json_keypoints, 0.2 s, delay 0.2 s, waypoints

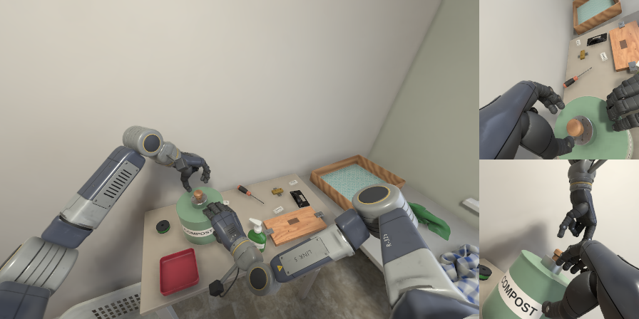R 507 27 143, 70 36 -62, 55 29 79, 62, tips 15 9 125, 21 86 126, 4 85 125, -12 86 122, -27 88 109. L 602 66 230, 0 0 -100, -67 75 0, 46, tips 15 -16 124, 24 -77 125, 6 -78 125, -10 -41 66, -22 -39 59. Base. Camera 121 -12 661, 81 -11 -58, -14 -99 0
{"right": {"points": [424.0, -17.2, 217.2, 485.0, 14.8, 110.8, 529.9, 38.3, 175.0], "thumb": [15.1, 8.7, 124.6], "index": [21.0, 85.6, 125.6], "middle": [4.1, 85.3, 125.4], "ring": [-12.4, 86.2, 121.7], "little": [-27.3, 87.6, 109.3]}, "left": {"points": [602.3, 66.1, 350.3, 580.4, 90.7, 230.3, 624.4, 41.3, 230.4], "thumb": [15.2, -16.3, 124.4], "index": [23.8, -77.1, 125.4], "middle": [5.8, -77.6, 125.4], "ring": [-10.1, -40.6, 66.3], "little": [-21.7, -39.5, 59.5]}, "base": [0.0, 0.0, 0.000]}

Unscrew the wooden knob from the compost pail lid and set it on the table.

{"right": {"points": [424.1, -16.1, 213.7, 485.1, 16.0, 107.2, 530.0, 39.5, 171.4], "thumb": [15.2, 9.4, 124.6], "index": [21.0, 85.9, 125.1], "ring": [-12.5, 86.4, 121.7], "little": [-27.2, 87.4, 109.3]}, "left": {"points": [602.6, 65.4, 347.5, 582.8, 88.7, 227.5, 622.3, 42.0, 227.5], "thumb": [15.3, -20.3, 124.4], "index": [23.8, -75.1, 125.4], "middle": [6.8, -75.6, 125.4], "ring": [-10.2, -39.7, 66.4], "little": [-21.5, -39.4, 59.4]}, "base": [0.4, -0.4, 0.000]}
